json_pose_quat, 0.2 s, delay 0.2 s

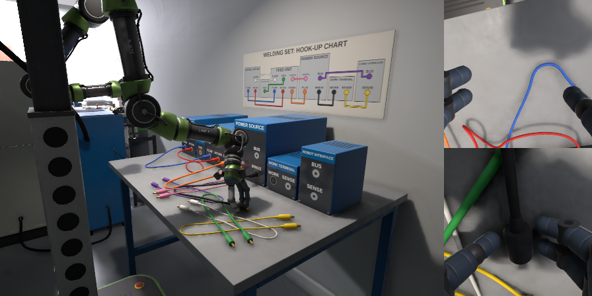R 395 -367 820, 13 -20 -97, 90 44 4, 33, tips 0 -25 146, 12 24 147, -12 24 147. L 229 291 1004, 5 -2 -100, 29 96 0, 84, tips 0 51 145, 12 -50 146, -12 -50 147. Base. Camera -149 -1044 1230, 55 80 -22, 82 -57 0
{"right": {"position": [0.395, -0.367, 0.820], "rotation": [0.110, 0.527, 0.841, -0.048], "gripper": 0.033, "thumb": [0.000, -0.025, 0.146], "index": [0.012, 0.024, 0.147], "middle": [-0.012, 0.024, 0.147]}, "left": {"position": [0.229, 0.291, 1.004], "rotation": [0.027, 0.147, 0.989, -0.005], "gripper": 0.084, "thumb": [0.000, 0.051, 0.145], "index": [0.012, -0.050, 0.146], "middle": [-0.012, -0.050, 0.147]}, "base": [0.000, 0.000, 0.000]}

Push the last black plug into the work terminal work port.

{"right": {"gripper": 0.006, "thumb": [0.000, -0.014, 0.144], "index": [0.012, 0.016, 0.146], "middle": [-0.012, 0.014, 0.145]}, "left": {"position": [0.229, 0.290, 1.004], "gripper": 0.085, "thumb": [0.000, 0.052, 0.145], "middle": [-0.012, -0.051, 0.147]}}
